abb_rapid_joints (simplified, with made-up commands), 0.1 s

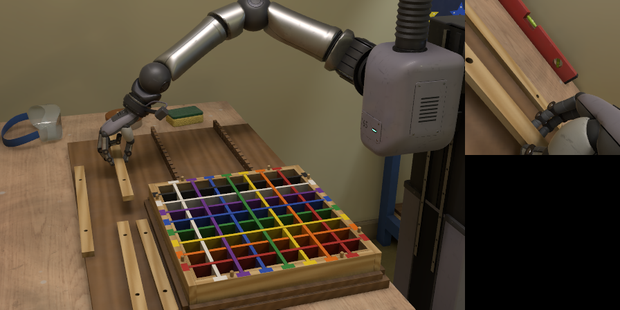R joints 121 36 35 80 -83 -32 44, 637 -210 62, 0 1 -100, 100 0 0, 17, tips 13 23 104, 21 52 105, 5 52 106, -8 30 52. Torso joints 759. Base. Camera 753 1100 636, -26 -88 -40, -96 28 0
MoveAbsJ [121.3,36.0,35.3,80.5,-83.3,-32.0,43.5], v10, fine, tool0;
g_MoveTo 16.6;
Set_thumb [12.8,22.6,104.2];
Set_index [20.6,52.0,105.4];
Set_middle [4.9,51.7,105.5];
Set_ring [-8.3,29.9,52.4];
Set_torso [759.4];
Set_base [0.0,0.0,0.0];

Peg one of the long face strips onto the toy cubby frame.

MoveAbsJ [127.5,37.3,36.0,85.2,-81.3,-35.9,41.7], v300, fine, tool0;
g_MoveTo 1.6;
Set_thumb [14.4,42.5,98.3];
Set_index [18.9,42.6,102.3];
Set_middle [4.9,41.3,101.4];
Set_ring [-8.4,30.1,51.9];
Set_base [0.0,0.1,0.0];
